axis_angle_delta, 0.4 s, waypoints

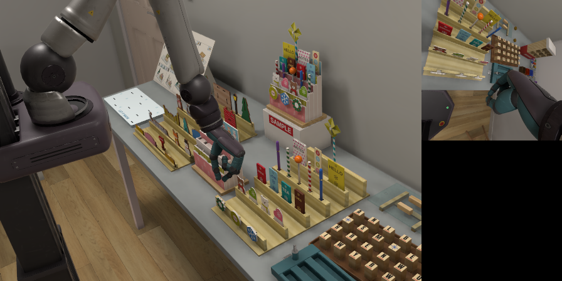R 386 -98 218, -41 -13 -90, 86 -39 -33, 0, tips 16 39 122, 17 54 123, 6 43 73, -10 40 65, -21 40 58. Base. Camera 81 -1038 917, 25 82 -51, 92 -36 -13

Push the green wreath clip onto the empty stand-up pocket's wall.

position: 0.8 6.3 -3.3; rotation: 0.17 -0.72 0.68 18.9; gripper: 0.7; thumb: -0.1 -0.8 0.2; index: -0.2 0.8 0.2; middle: 0.0 0.0 0.2; ring: 0.0 0.0 0.1; little: 0.0 0.0 0.1
base: 0.0 0.0 0.0
